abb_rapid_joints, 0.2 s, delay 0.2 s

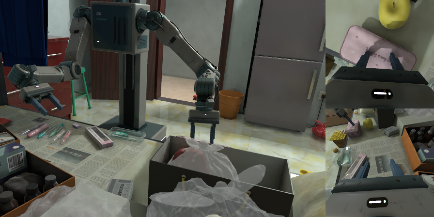R joints 45 -17 56 45 -81 109, 739 119 159, 12 86 -50, 99 -14 0, 60. L joints 13 54 79 48 -75 12, 572 670 78, 34 13 -93, 36 -93 0, 60. Torso joints 500. Camera 1454 855 522, -88 -35 -34, -39 92 5
T_ROB_R: MoveAbsJ [44.6,-16.6,55.9,44.7,-80.9,108.9], vmax, fine, tool0;
T_ROB_R: g_MoveTo 59.5;
T_ROB_L: MoveAbsJ [13.1,53.5,78.8,47.7,-75.0,12.2], vmax, fine, tool0;
T_ROB_L: g_MoveTo 59.6;
Set_torso [500.3];

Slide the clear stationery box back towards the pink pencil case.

T_ROB_R: MoveAbsJ [44.5,-16.5,56.0,44.8,-81.0,108.9], vmax, fine, tool0;
T_ROB_L: MoveAbsJ [7.1,54.4,97.2,45.7,-78.7,24.0], vmax, fine, tool0;
